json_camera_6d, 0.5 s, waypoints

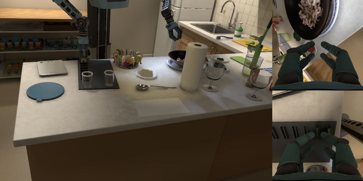R -361 -247 1624, -9 88 47, -22 -48 85, 13, tips 18 -14 131, 19 15 131, -19 15 131, -19 -15 131. L 329 -415 1879, 41 90 13, -71 23 66, 15, tips 19 16 131, 19 -15 131, -19 -16 131, -19 15 131. Base. Camera 1570, 9 -88 -47
{"right": {"position": [-0.361, -0.247, 1.624], "rotation": [-0.971, 0.029, -0.236, -0.220, -0.481, 0.848], "gripper": 0.013, "thumb": [0.018, -0.014, 0.131], "index": [0.019, 0.015, 0.131], "middle": [-0.019, 0.015, 0.131], "ring": [-0.019, -0.015, 0.131]}, "left": {"position": [0.329, -0.415, 1.879], "rotation": [-0.567, 0.365, -0.738, -0.712, 0.234, 0.663], "gripper": 0.015, "thumb": [0.019, 0.016, 0.131], "index": [0.019, -0.015, 0.131], "middle": [-0.019, -0.016, 0.131], "ring": [-0.019, 0.015, 0.131]}, "base": [0.000, 0.000, 0.000]}

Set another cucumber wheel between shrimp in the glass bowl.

{"right": {"position": [-0.363, -0.220, 1.638], "rotation": [-0.971, 0.029, -0.236, -0.220, -0.481, 0.848], "gripper": 0.013, "thumb": [0.018, -0.014, 0.131], "index": [0.019, 0.015, 0.131], "middle": [-0.019, 0.015, 0.131], "ring": [-0.019, -0.014, 0.131]}, "left": {"position": [0.329, -0.415, 1.879], "rotation": [-0.573, 0.363, -0.735, -0.708, 0.232, 0.667], "gripper": 0.015, "thumb": [0.019, 0.016, 0.131], "index": [0.019, -0.016, 0.131], "middle": [-0.019, -0.016, 0.131], "ring": [-0.019, 0.016, 0.131]}, "base": [0.000, 0.000, 0.000]}
